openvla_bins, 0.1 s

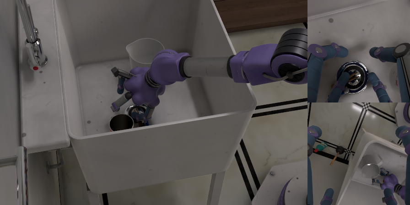R 97 -461 1429, -1 62 79, -19 77 -61, 195, tips 0 -110 179, 109 0 179, 0 109 179, -109 0 179. L -85 -1 1511, -45 37 81, -51 -85 10, 70, tips 0 45 179, 45 0 179, 0 -45 179, -45 0 179. Camera 1233, 1 -62 -79

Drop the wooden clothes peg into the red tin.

128 128 128 128 128 128 255 128 128 128 128 128 128 128 128 128 128 128 128 128 128 128 129 129 127 92 128 128 128 128 128 128 128 128 128 128 128 128
